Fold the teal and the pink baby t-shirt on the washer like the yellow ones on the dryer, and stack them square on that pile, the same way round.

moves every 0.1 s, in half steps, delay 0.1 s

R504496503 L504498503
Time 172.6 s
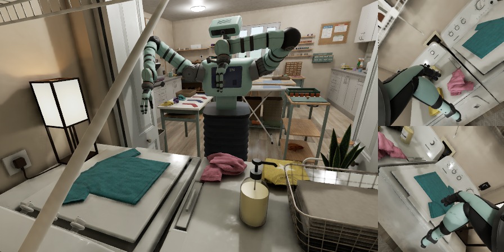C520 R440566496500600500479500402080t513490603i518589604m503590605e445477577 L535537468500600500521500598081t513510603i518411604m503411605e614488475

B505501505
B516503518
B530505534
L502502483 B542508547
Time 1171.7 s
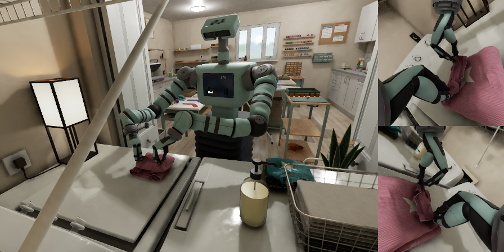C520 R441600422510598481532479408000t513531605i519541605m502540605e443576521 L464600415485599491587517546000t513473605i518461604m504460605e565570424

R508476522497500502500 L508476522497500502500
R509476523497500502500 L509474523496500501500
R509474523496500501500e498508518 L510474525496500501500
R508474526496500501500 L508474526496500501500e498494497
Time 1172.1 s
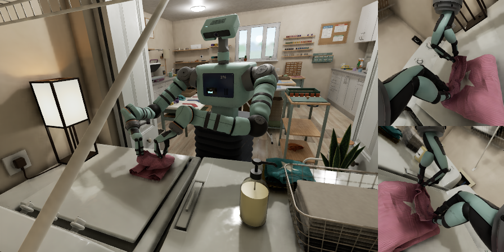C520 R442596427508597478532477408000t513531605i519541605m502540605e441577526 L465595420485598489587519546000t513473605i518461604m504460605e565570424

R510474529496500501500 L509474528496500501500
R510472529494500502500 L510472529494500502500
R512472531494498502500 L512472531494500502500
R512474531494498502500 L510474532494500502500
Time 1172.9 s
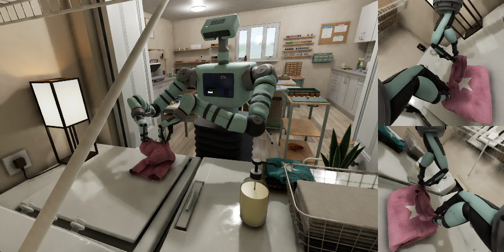C520 R446585439506595470533469411000t513531605i519541605m502540605e439579539 L469585432482596480586525544000t513473605i518461604m504460605e564571426

R512484531494500502500 L511486534494500502500
R512486531494500502500 L512488531494500502500
R512488531494500502500 L510488529494500502500
R510492529496498501500e507510524 L512490528494500502500
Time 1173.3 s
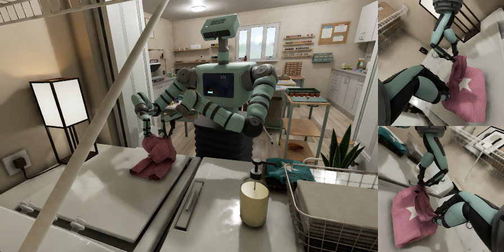C520 R448582446505593465533465412000t513531605i519541605m502540605e439580547 L471582439481595476586528543000t513473605i518461604m504460605e562573428

R511492526496498501500 L511492526494500502500
R512492524496500501500 L510492525496500501500e492502506
R510494522497500502500 L510494522496500501500
R508496519497500502500 L508494519
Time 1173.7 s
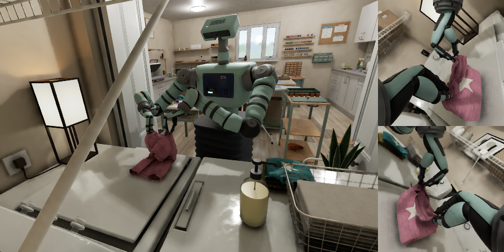C520 R449581452504592461534462414000t513531605i519541605m502540605e440582553 L472581444480594472586531541000t513473605i518461604m504460605e560574430

R507496517 L506496515498500501500
L505496511
hold
hold
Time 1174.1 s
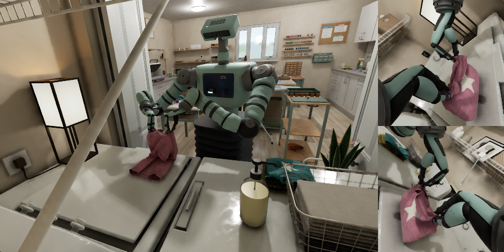C520 R450580455503592460534461414000t513531605i519541605m502540605e441583556 L473580448479593470585532541000t513473605i518461604m504460605e560576432

hold
L504498499
R504496502
hold
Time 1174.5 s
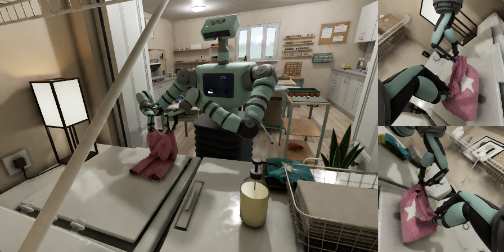C520 R450581455503592460534461414000t513531605i519541605m502540605e441582556 L473580448479593470586532541000t513473605i518461604m504460605e560576432

hold
hold
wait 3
R501498494 L501498494
R500500490502500499500 L500500490502502499500
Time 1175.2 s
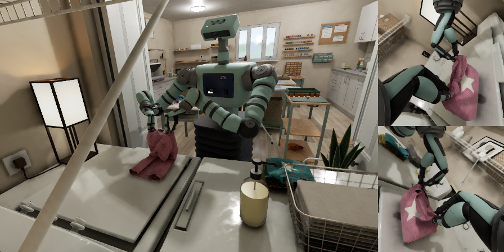C520 R450580455503592460534461414000t513531605i519541605m502540605e441582556 L473580448479593470586532541000t513473605i518461604m504460605e560576432

R500502486504502499500 L500502486504502499500
R500502483504502499500 L499504481504500499500
R499504481504502499500 L500504478504500499500
R499504481506502498500 L498504480506502498500
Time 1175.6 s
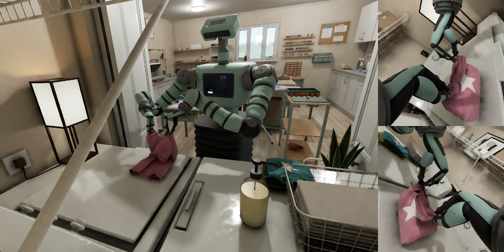C520 R450581452504592462533463413000t513531605i519541605m502540605e440582553 L473581444480594473586530541000t513473605i518461604m504460605e561575430

R500504478506502498500 L498506480506502498500
R498506477506502498500 L498508477506502498500
R498508477506502498500 L497508475506502498500
R497508475507502500500 L498510472508502497500
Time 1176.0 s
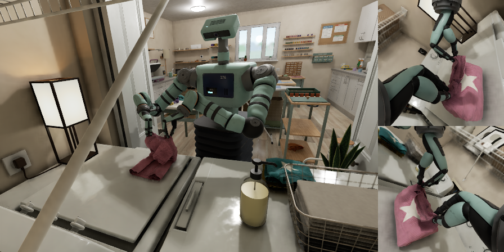C520 R449583447505594467531467411000t513531605i519541605m502540605e439581548 L472583440481596477587527541000t513473605i518461604m504460605e563573428

R496510476509502499500 L498510472508502497500
R497510475508502497500 L496512473508502497500
R497510475508502497500 L496512473509502499500e508488487
R495512475508500497500 L496512473509500499500
